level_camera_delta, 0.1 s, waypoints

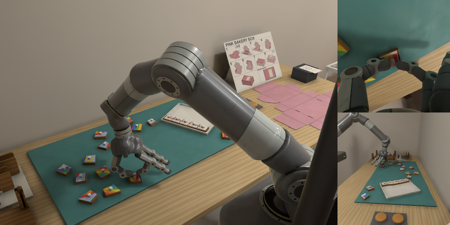R -123 769 855, 18 98 -8, 98 -18 6, 10, tips 0 -18 158, 30 121 160, 0 15 160, -30 125 157. Base. Camera 806, 0 51 86, 100 0 0

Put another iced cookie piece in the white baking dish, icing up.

R501502500500500500490t500505500i500504496m500493500r500500500 B500500500
